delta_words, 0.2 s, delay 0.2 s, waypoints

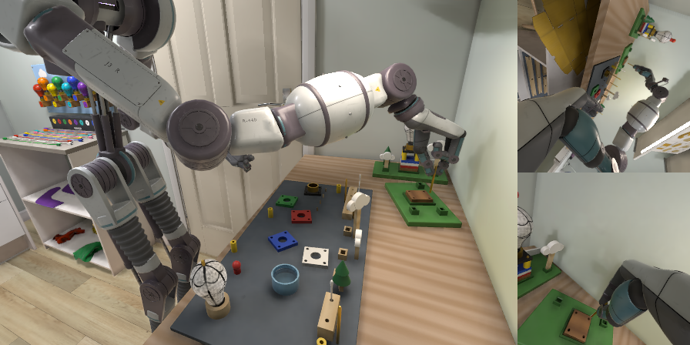R 430 298 634, 8 100 -2, 97 -8 -24, 0, tips 22 49 153, 25 69 154, 9 56 79. L -97 269 869, 10 -62 -77, -60 -66 45, 119, tips 21 14 152, 30 -130 154, 6 -130 154. Base. Camera 415, -3 40 92, 100 7 0

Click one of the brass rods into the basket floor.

R down 1 tipaway 0t501505498i501494498m500500500 L right 1t500500500 B500500500
